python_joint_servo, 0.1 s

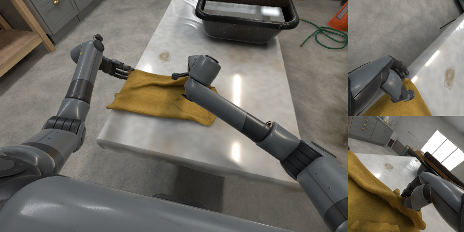R joints 44 22 -56 94 5 -69 61, 637 49 804, 25 6 -97, 95 19 26, 0, tips 15 37 124, 24 52 125, 6 52 126, -13 48 121. L joints 30 29 9 65 53 -76 73, 685 361 732, 26 -87 -41, -43 -49 76, 46, tips 17 -16 123, 26 -78 124, 6 -78 125, -15 -78 121. Torso joints 536. Base. Head 12 57. Camera 119 15 1278, 53 11 -84, 21 -98 0
right.servo_j([0.765, 0.379, -0.972, 1.649, 0.087, -1.196, 1.059])
right.gripper.move(0.000)
right.move_thumb(0.015, 0.037, 0.124)
right.move_index(0.024, 0.052, 0.125)
right.move_middle(0.006, 0.052, 0.126)
right.move_ring(-0.013, 0.048, 0.121)
left.servo_j([0.526, 0.509, 0.152, 1.130, 0.919, -1.327, 1.272])
left.gripper.move(0.046)
left.move_thumb(0.017, -0.016, 0.123)
left.move_index(0.026, -0.078, 0.124)
left.move_middle(0.006, -0.078, 0.125)
left.move_ring(-0.015, -0.078, 0.121)
torso.move(0.536)
base.move(0.000, 0.000, 0.000)
head.move(0.211, 0.995)

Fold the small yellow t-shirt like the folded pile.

right.move_thumb(0.023, 0.076, 0.103)
right.move_index(0.022, 0.027, 0.112)
right.move_middle(0.006, 0.039, 0.118)
right.move_ring(-0.012, 0.048, 0.121)
left.servo_j([0.532, 0.511, 0.152, 1.111, 0.923, -1.320, 1.261])
left.move_index(0.027, -0.078, 0.124)
left.move_ring(-0.016, -0.078, 0.121)
